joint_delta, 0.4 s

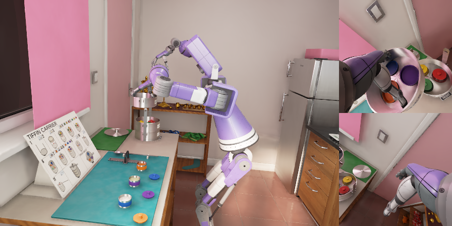R joints 19 124 32 90 115 -76 17, 464 -370 479, 0 0 -100, 100 0 0, 96, tips 15 -12 123, 21 106 124, 4 106 125, -13 107 122. L joints 125 21 -80 102 70 -92 73, 506 -25 293, -6 1 -100, -99 12 6, 96, tips 15 20 117, 22 -131 106, 3 -129 110, -13 -130 105. Torso joints 447. Base. Camera 197 1581 623, 9 -97 -24, -99 -10 6

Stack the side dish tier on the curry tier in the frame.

R503502502497502497499500 L513360480413494510535500t511537462i499501501m497476479r495482483 T498 B500500500
